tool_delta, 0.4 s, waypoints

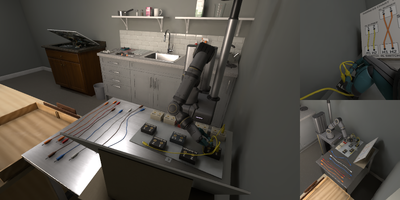R 268 460 458, 86 47 -19, -22 0 -98, 2, tips 14 28 91, 16 48 93, 6 38 53. Base. Camera 621, 1 49 87, 100 -1 0

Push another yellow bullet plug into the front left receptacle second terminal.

R490498501500495500498t502508496i501491494m500500500 B500500500
